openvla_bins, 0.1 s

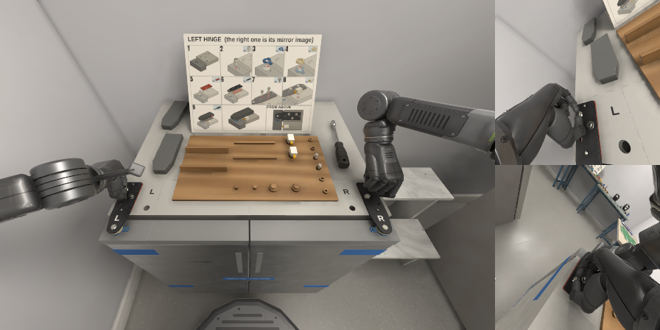R 339 68 542, -3 70 71, 18 70 -69, 1, tips 18 34 106, 18 56 108, 6 44 63, -10 42 56, -22 42 51. L -337 67 548, -6 61 79, 34 76 -56, 1, tips 18 -34 107, 19 -56 108, 7 -45 64, -10 -42 58, -22 -41 52. Base. Head 0 43. Camera 466, 0 -65 -76

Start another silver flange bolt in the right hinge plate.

128 129 129 128 128 128 0 128 128 128 128 128 128 128 128 128 128 128 128 128 128 128 128 128 128 128 128 128 0 128 128 128 128 128 128 128 128 128 128 128 128 128 128 128 128 128 128 128 128
